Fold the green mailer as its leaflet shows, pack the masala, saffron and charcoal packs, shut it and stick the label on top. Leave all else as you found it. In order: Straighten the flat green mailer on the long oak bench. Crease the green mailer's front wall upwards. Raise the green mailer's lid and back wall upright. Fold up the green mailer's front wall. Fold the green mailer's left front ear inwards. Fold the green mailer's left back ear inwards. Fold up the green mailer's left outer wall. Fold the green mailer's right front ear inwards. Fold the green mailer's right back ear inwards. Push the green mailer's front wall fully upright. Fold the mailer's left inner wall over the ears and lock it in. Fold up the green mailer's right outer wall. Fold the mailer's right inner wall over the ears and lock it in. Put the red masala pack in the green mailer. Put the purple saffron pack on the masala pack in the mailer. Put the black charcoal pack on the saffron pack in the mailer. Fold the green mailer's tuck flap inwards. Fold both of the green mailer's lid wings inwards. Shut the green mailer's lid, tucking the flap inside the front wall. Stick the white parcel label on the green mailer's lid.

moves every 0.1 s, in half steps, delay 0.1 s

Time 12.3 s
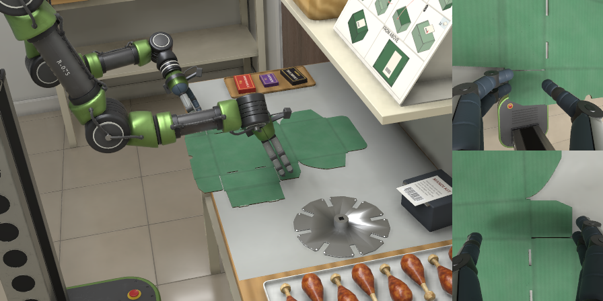C533 R510742609534592520521513403126t500425646i512574647m488572647e409686564 L454743668540589479505475403040t500529646i512472647m488470647e352690662

hold
hold
R505496545492502501500m500501500 L490494486493488507500
R509494593485504504500 L484490471484478514500
R514492628481506507500 L480488460479470519500
R514494636479508507500 L479488458476468520500
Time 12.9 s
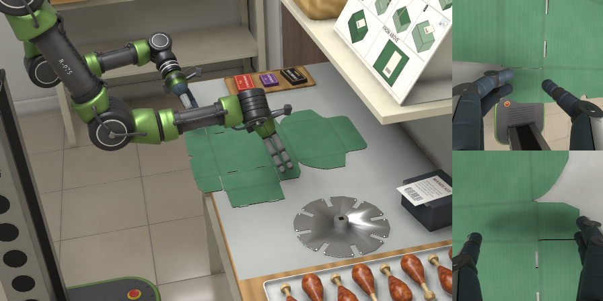C533 R511742617533593514519508402126t500425646i512574647m488574647e414684569 L453742665537590477514470405039t500529646i512472647m488472646e349690662

R512512626481506507500 L477488458476468520500
R507530605485506506500 L477486456476466520500
R503538565 L475488453476466520500
R501532531496502501500 L477488452477466518500
R499524508 L477494444477464515500
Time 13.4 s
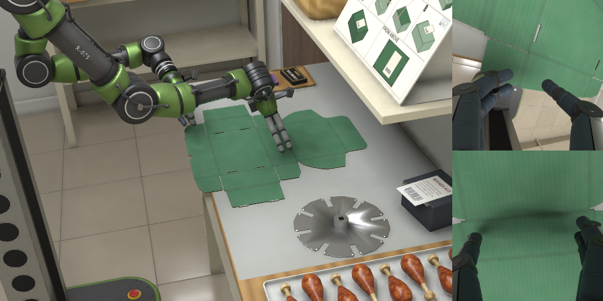C533 R513746639529596502515497401126t500425646i512574647m488574647e424677581 L449740657530591471539460417039t500529646i512472647m488472646e343688661

R498518500 L476500437480462509500
L475510427484460501500
L478524423487458496500
R498506498 L485552429491460494500
L494574440495466495500
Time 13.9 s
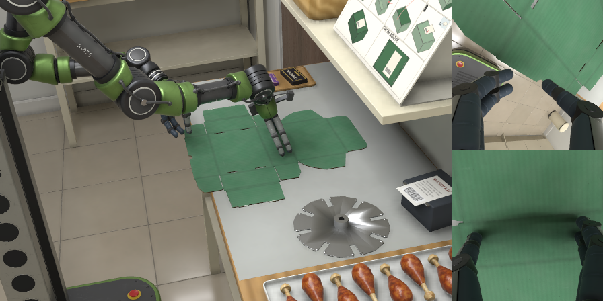C533 R513749640529596502515497401126t500425645i512574647m488575647e425676582 L444741643534588467562453437039t500529646i512472647m488472646e330685664

Rm500499500 L500564464498478498500
L501538482
hold
Rm500498500
hold
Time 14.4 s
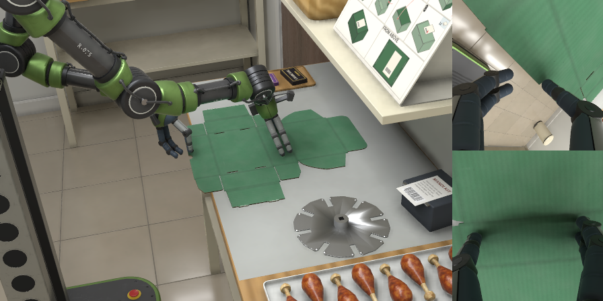C533 R513749640529596502515498401126t500425645i512574647m488575646e425676582 L444752635540587471570451449039t500529646i512472647m488472646e328684672

hold
R496510497m500498501 L516502499505500507500
R496512499 L532506501510500514500
R496514497 L546504503
Rm500497502 L546500505507500507500
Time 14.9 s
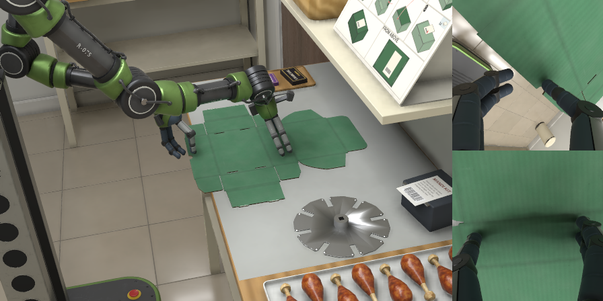C533 R513750640529596502515498401126t500425645i512574647m488575646e426676582 L447752635536589474572455447039t500529646i512472647m488472646e331685672

L532488505
Rm500496502 L516476503
R496514497 L508456501500500500500
R496514497498500500500 L510438502
L516416503i500503499
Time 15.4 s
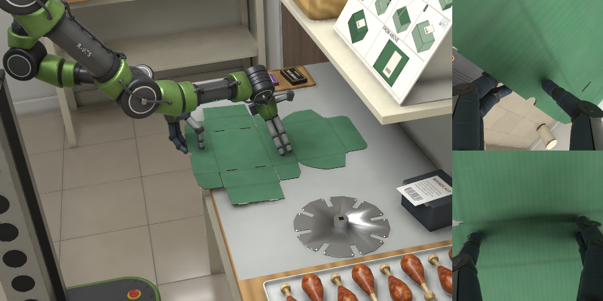C533 R513749640530595502515498401126t500425645i512574647m488575646e426676582 L452748636534591475573458446041t500529646i512470647m488472646e336687671

Rm500495502 L522400504i500504499
L534388505
L543386507i500505499
L555390509
Rm500494502 L562398508
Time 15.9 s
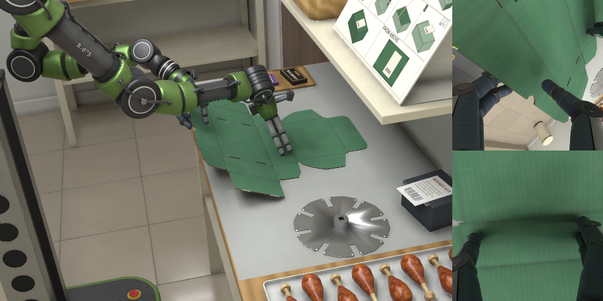C533 R514749640530595502515498401126t500425645i512574647m488575646e426676582 L459725637534591475573458447040t500529646i512471646m488472646e341688670

L562414508i500505500
L553432509
L536456506
Rt500501501 L516480503
Rm500493503 L490510498
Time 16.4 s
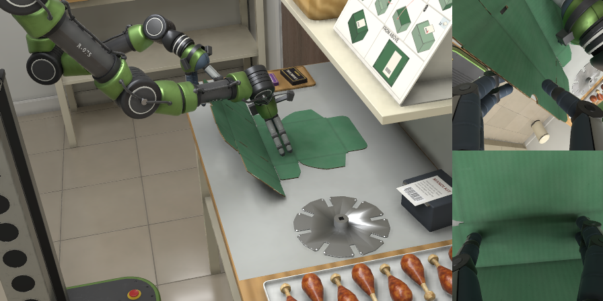C533 R514749640530595502515498401126t500425645i512574647m488575646e426676582 L469712639534591475573458446039t500529646i512472647m488472646e353690668

L470532495
L457548493
Rt500501500 L453554492i500503499
L453558492
Rm500492502 L453560492
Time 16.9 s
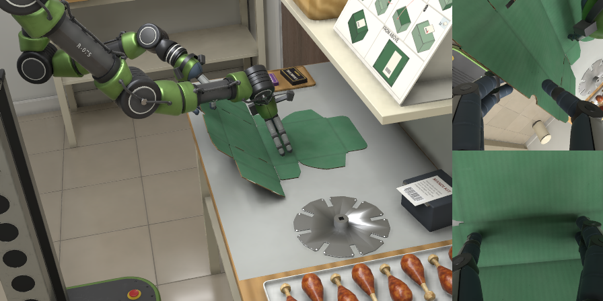C533 R514749640530595502515497401126t500425645i512574647m488575646e426676582 L461721637534591475573458446039t500529646i512474646m488472646e344689669

L453562492
L450560494i500501500
Rm500492503 L437554492i500499500
Rt500502501 L425542490i500499500
L438526492i500498500
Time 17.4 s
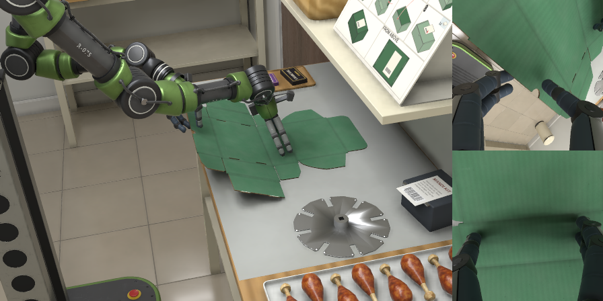C533 R514750640530595502515497401126t500424645i512574647m488575646e426676582 L451732636534591475573458446038t500529646i512474646m488472646e335686671

Rm500491504
hold
Li500499500
Rt500502501
hold
hold
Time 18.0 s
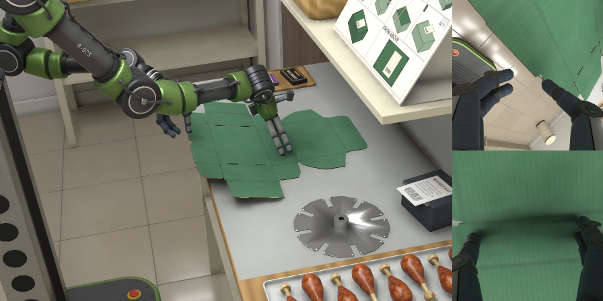C533 R514749640530595502515497401126t500424645i512574647m488575646e426676582 L444734635534591475573458446039t500529646i512472646m488472646e328684674

Rm500490503
L502502500
Rt500503501
L502502498
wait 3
R495472495m500489504 L497466532t500504500i500496500m500496500
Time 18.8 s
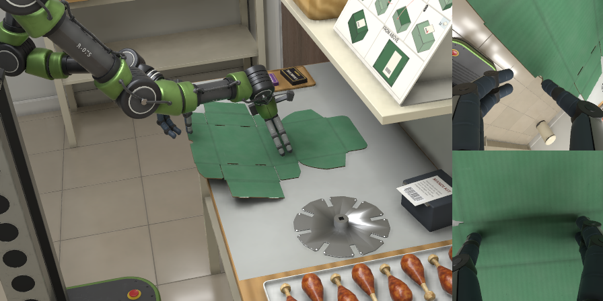C533 R514749640530595502515497401126t500424645i512574647m488575646e426676582 L445735635534591475573458446039t500529646i512472646m488472646e328684674

R490432488498500498500 L497434566t500505500i500495500m500495500
R473410467500500488500m500494503 L507418594
R451410441501500480500t500499500m500505499 L519424605
R428428417502500474500t500498499m500508497 L543444608
R422440408503500472500m500507497 L565462610t500501500
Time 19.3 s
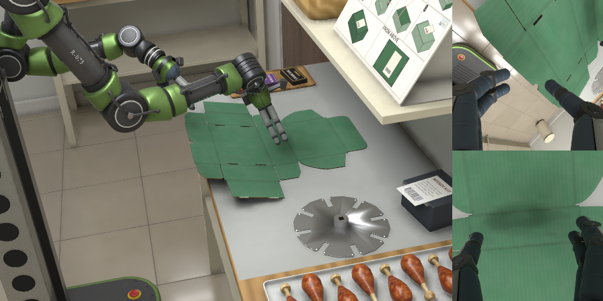C533 R509736634536593502515496401126t500426646i512574647m488568649e417682577 L447722651534590475573457447048t500533646i512468646m488468646e328684664

R420448406501498470500 L582480609
R422454406501498468500 L592488606500500500500
R420466408502498466500 L600498597499500496500
R418482410502498462500 L605506588497498493500
R420506418503498458500 L609516575495496491500
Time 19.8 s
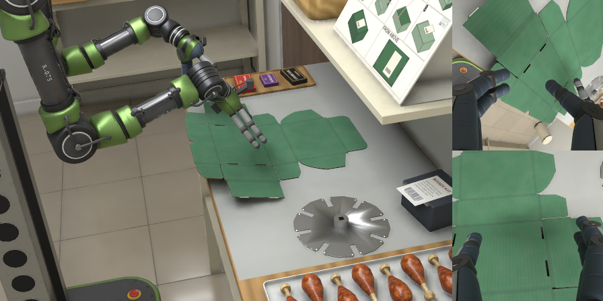C533 R491726613559581505515495401126t500425645i512574647m488574647e382691559 L468719675536590474572456447049t500534645i512468646m488467646e357691665

R425526427503498456500 L617524564494494489500
R430540434505498454500 L621530550494492489500
R435550437505498456500 L627532539494494489500
R448572447502500464500 L630534523
R460590459501500472500 L633536506499496494500
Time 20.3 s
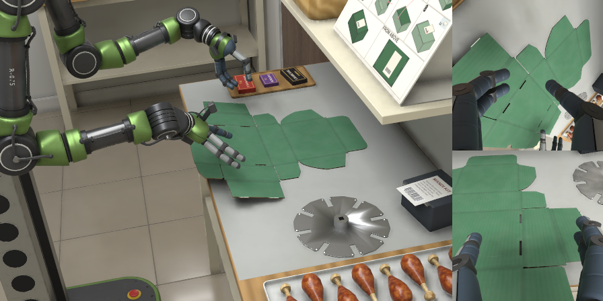C533 R478734600580559509515494401126t500425645i512574647m488574647e355687550 L495725685543586471571448452049t500534645i512468646m488467646e379689675

R476592476 L631538489
R488580486 L629540477500498498500
R495558495 L625544464
R496540497500500498500 L616548458
R496524499 L578554466
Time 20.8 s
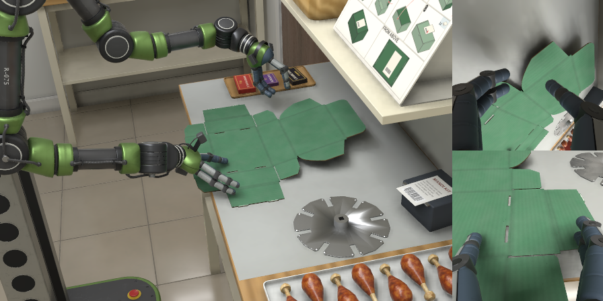C533 R475749597585552509514493401126t500425645i512574647m488574647e354687550 L522734681544585470571447453049t500534645i512468646m488467646e404680680

L540556480
R496514499 L510554491
L500544498
L500528498
hold
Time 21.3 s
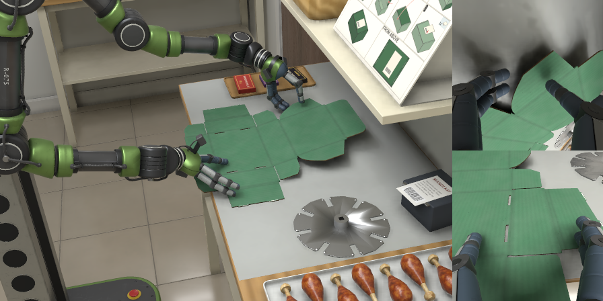C533 R475749597585551509514494401126t500425645i512574647m488574647e354687550 L527744679544585471570447453049t500534645i512468646m488467646e413675682

Rt500500501
hold
hold
L511500492
L523498482
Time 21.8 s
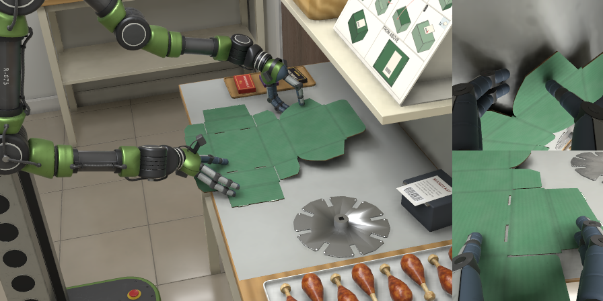C533 R475749597585551509515494401126t500425646i512574647m488574647e354687550 L528745678544585471571447453049t500534645i512468646m488467646e414674682

Rt500500499 L535494473
L537490472500502498500
L522478477500508488500
L503466484502516476500
Rm500499500 L484460489502524466500
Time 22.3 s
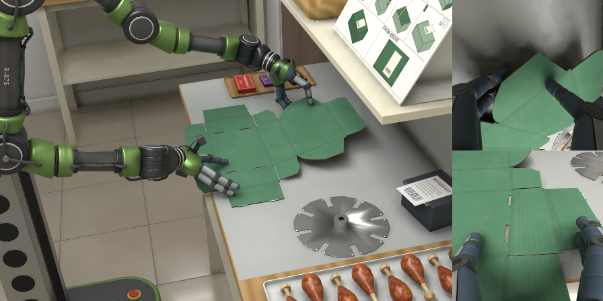C533 R475749597585551509514494401126t500425645i512574647m488574646e354687550 L534743674546583470567445451050t500534645i512468646m488466646e420670681

Rt500499500 L479454492502526462500
L471454493504526462500
L465452492506526462500m500502500
L461452494506528462500m500503500
Rm500499501 L459452493506528462500
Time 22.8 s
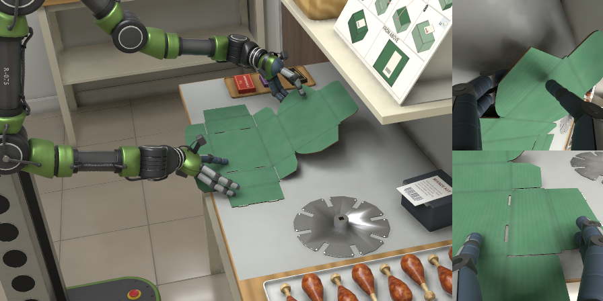C533 R475749596585551509514494401126t500425645i512574647m488574646e354687550 L528733672561570462540432439050t500534645i512468646m488466647e410677681

L457456493508528463500
L455460493512526465500m500502500
L453466492516524466500
L451472490520524467500
L449474490520522465500
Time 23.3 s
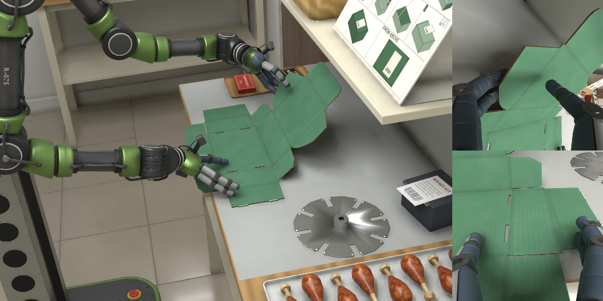C533 R475749597585551509514494401126t500425645i512574647m488574647e354687550 L520724670569556455508431428050t500534645i512468646m488467647e402681681

L447476491522522465500
L447478491522522465500
Rm500499500 L449480492522522465500
L447484491524520465500
L445490491526518468500
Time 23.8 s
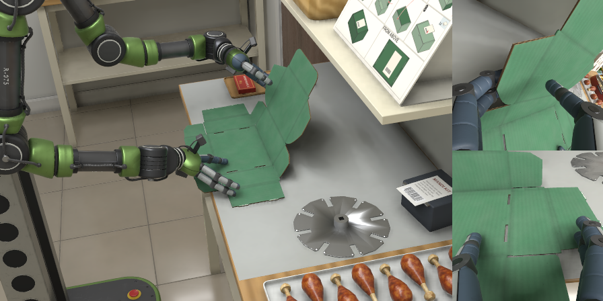C533 R475749597585551510515494401126t500425645i512574647m488574647e354687550 L508719668576543451477447418050t500534645i512468646m488467647e391686679

L445494491528516468500m500503499
L443498491526514468500
Rt500501500 L437500490526512468500
L429502488524508467500
L415508486519500471500
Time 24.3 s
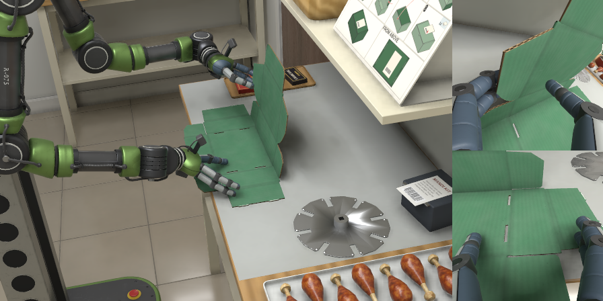C533 R475749597585551510515494401126t500425645i512574647m488574646e354687550 L495719666580534451459472413049t500534645i512468646m488467647e380689675

L404514482513494472500
L398528481510488473500
L398540481508486475500
Rt500501501 L406554483508486475500
L416562482506488477500
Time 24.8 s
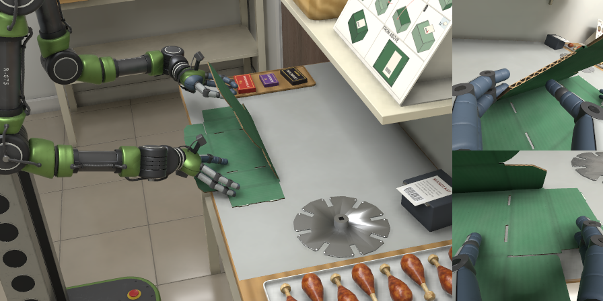C533 R475749597585551510515494401126t500425645i512574647m488574646e354687550 L475725663589521459461487409050t500534645i512468646m488467647e358691665

Rm500499501 L443548487505492485500
L469526493
L490508498500498498500
hold
hold
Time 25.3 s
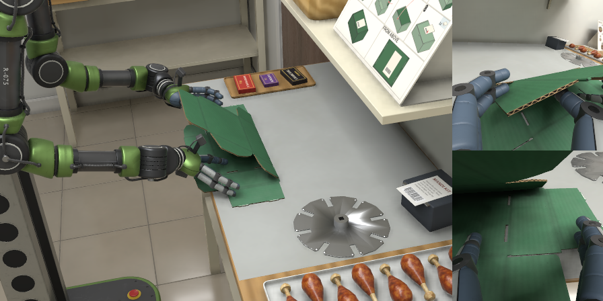C533 R475749597585551510515494401126t500425646i512574647m488574647e354687550 L468730661592515463463492407050t500534645i512468646m488467647e353690662

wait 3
Rm500499500
L506496501499500504500
L536472506496506512500
L571446514494510521500
L604434519491514529500
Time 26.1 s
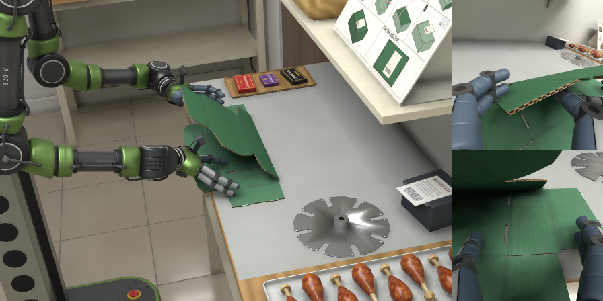C533 R475749597585551510515494401126t500425645i512574647m488574647e355687550 L473727662590519460462489408050t500534645i512468646m488468646e357691664

L622440522489516533500
L624458522486514534500
L614474521484508534500
L594486517478500535500
R496512499m500499500 L575494512474492534500m500499500
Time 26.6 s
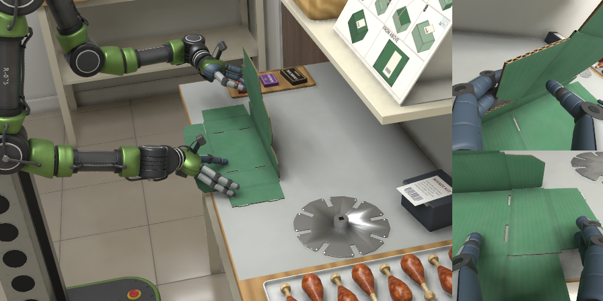C533 R475749597585551510515494401126t500425646i512574647m488574647e354687550 L497719666580535450460469414049t500534646i512468646m488469646e382688676

R496498499 L561498510472488536500m500498500
R494486499 L554500507474486534500
R496482499 L536498504482490523500
hold
Rm500501500 L502498500
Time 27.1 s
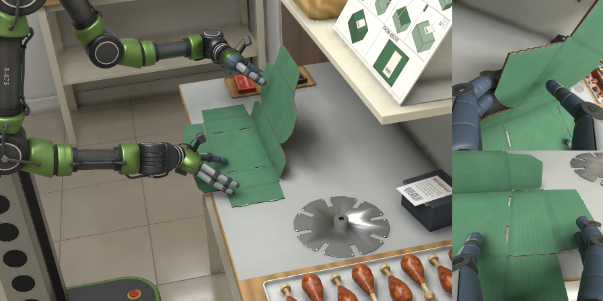C533 R475748597585553509514493401126t500425646i512574647m488573647e353686550 L507719668575543450474449418050t500534646i512468646m488467646e391686679

R496496499
Rt500499500 L498498500
hold
hold
hold
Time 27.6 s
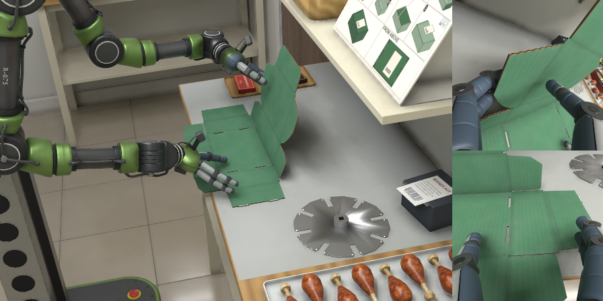C533 R475747597585553508514493401126t500424646i512574647m488574646e353686549 L507719668575543450475449418050t500534646i512468646m488467646e391686679

R500500500 L496498499
hold
hold
hold
hold
R508468515497500516500t500509500i500492500m500491500 L490498535t500502500i500497500m500498500
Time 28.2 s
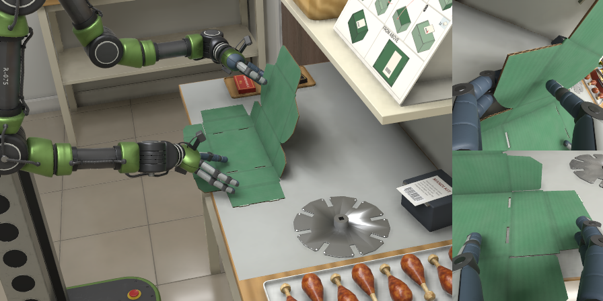C533 R475747597585553508514493401126t500424646i512574647m488574646e353686550 L507719668575543450475449418050t500534646i512468646m488467646e391686679

R519438532495500530500t500513500i500488500m500488500 L479498569
R532426540493500541500i500489500m500488500 L456498582
R538438539492502547500t500509499i500490500m500489500 L434500568500498502500
R544456538494504550500t500510500i500489500m500489500 L423500538500494514500
R548470538494506550500t500511500i500489500m500489500 L421498511499488528500
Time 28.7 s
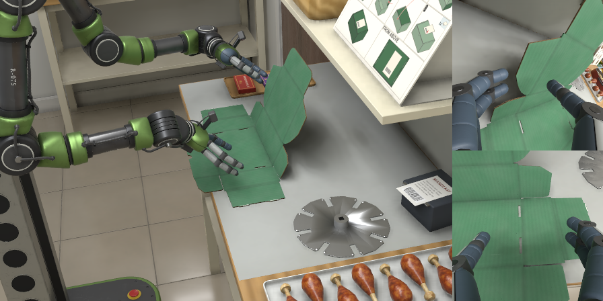C533 R479738603572569507517493402105t500438646i512560647m488560647e361689551 L501719680575543450475449418054t500536645i512465646m488465646e389686682

R551482537494504550500t500511500i500490500m500489500 L424496494498484538500
R553490537494504550500t500510500i500490500m500490500 L425496488499482542500
R554500539494504550500t500503500i500496500m500496500 L427498486499480544500
R554512539494504548500t500504500i500496500m500496500 L427498486499480544500
R544546531496502540500t500502500i500499500m500498500 L428500484499480544500
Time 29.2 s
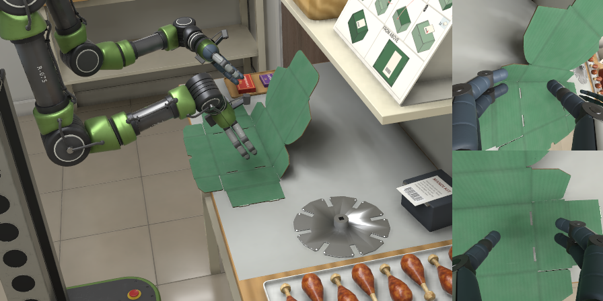C533 R491735612540592501516494401076t500452646i512546647m488545647e394690564 L483719680566563459501445417054t500536645i512465646m488465646e371690672

R529578521497500528500t500511499i500492499m500491499 L426500482497482542500
R513572510t500501500i500499500m500499500 L425504476497480542500
R502542502t500511498i500491499m500492499 L422508467495478542500
R498514500t500497500i500502500m500503500 L421516451494474539500
L418524432492470535500
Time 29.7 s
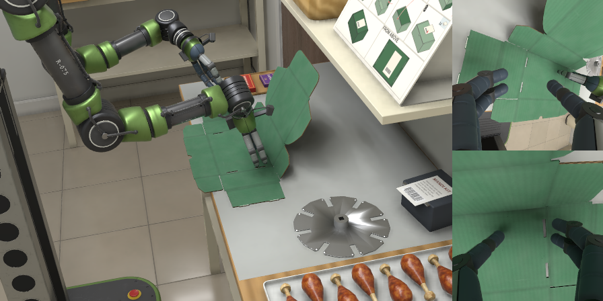C533 R496746616525597499516495401064t500459646i512541647m488540646e404687567 L469720677550579466528447420054t500536645i512465646m488465646e361691666

L421534412492468527500
L425542399491466521500
L429546391489466516500
R498500500 L429550389489466516500
R498510500 L436560396490468514500
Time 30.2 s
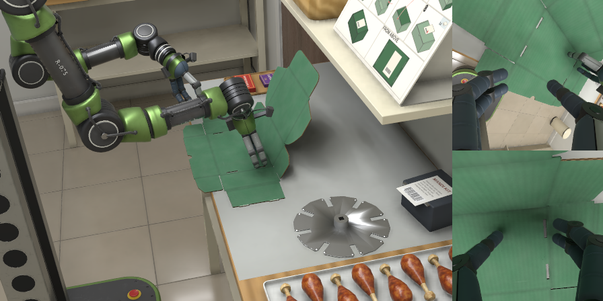C533 R496747616525597499516495401069t500456646i512543647m488542646e404687567 L451729656540587471559452435054t500536645i512465646m488465646e333686660

R498520500 L446576406490472513500
R500528500 L470598426493480507500
R500530500 L492610448
R500532498 L505588470
R499532496498502502500t500498501 L506550487500498500500
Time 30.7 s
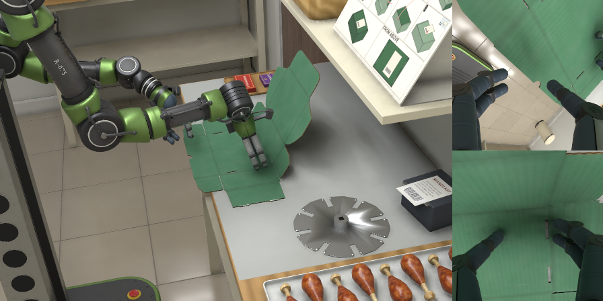C533 R496749616526597501517496401068t500458645i512543647m488543646e405687567 L443745640538588472571453448054t500536645i512465646m488465646e326683669

Rt500497501 L507518497
R499530496
Rt500496501m500499502
hold
hold
Rt500495502
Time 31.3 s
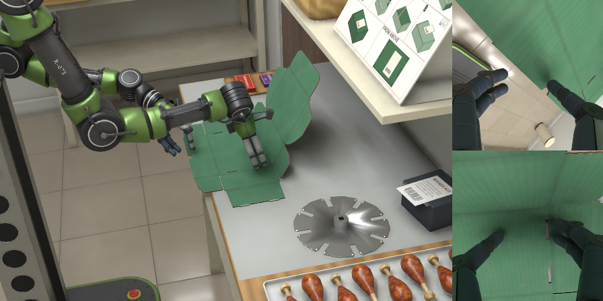C533 R496749616525597501517497401068t500458645i512543647m488543646e405687568 L444751638539588473571453448054t500536645i512465646m488465646e328684671

Rm500500502 L508502501
hold
Rt500494501m500500502
Rt500494501m500500502
hold
Rt500494501
Rt500493501
